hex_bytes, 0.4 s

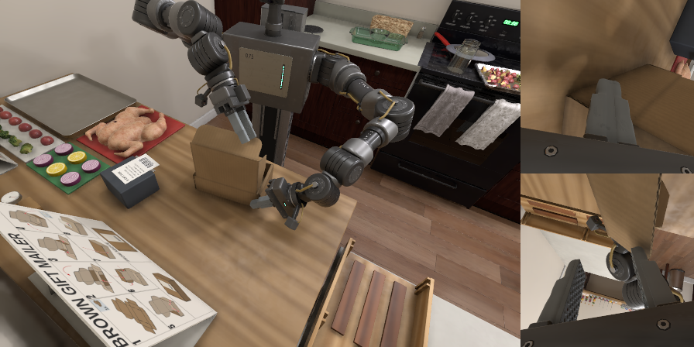R -7 386 510, 48 72 -51, 30 41 86, 46. L 23 600 466, -78 58 21, -54 -81 22, 0. Base. Camera 642, 5 71 70, 100 -6 0

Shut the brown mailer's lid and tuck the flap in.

8087FF80F800800800955800800800800800800FFF800800800
